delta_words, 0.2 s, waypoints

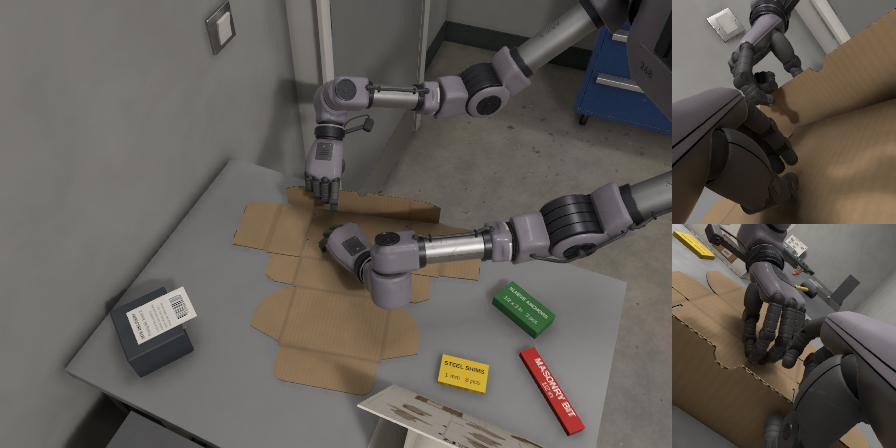R -56 955 817, -4 95 -30, -14 -30 -94, 30, tips 17 16 108, 24 78 109, 5 44 74, -11 40 66, -27 37 59. L -32 993 726, -27 86 43, 44 51 -74, 7, tips 14 -39 122, 22 -60 126, 5 -61 126, -12 -61 122, -31 -62 109. Base. Camera 1012, -4 78 62, 100 5 0

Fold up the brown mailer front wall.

R left 9 down 5 near 26 tipnear 1 close 1t497501499i500500500m500500501r500500500l500500501 L right 7 down 17 tipaway 0 open 39t495539503i500500500m500500500r500500500l500500500 B500499500
